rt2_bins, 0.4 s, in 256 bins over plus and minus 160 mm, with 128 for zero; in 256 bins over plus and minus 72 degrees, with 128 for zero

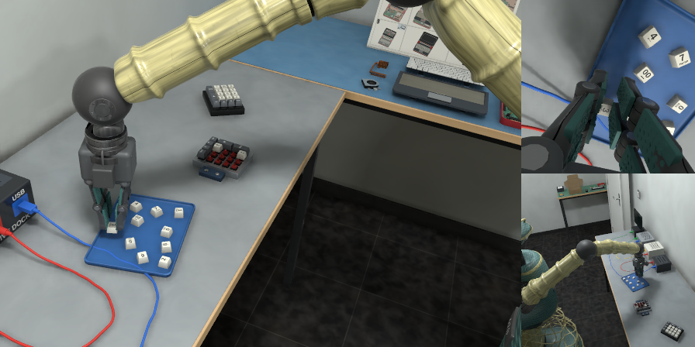R 843 97 50, 0 0 -100, -86 -51 0, 14. Camera 339 600 670, 34 -73 -60, -87 -48 10

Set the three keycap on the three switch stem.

0 120 83 140 128 128 180 234
